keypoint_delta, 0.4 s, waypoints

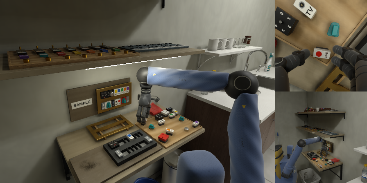R 57 548 906, 0 100 1, -41 1 -91, 53, tips 0 -38 177, 15 37 178, -15 37 178. Base. Camera 602, 1 38 93, 100 -2 0

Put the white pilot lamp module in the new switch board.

R500514500490500480508500519t500507500i500493500m500493500 B500500500
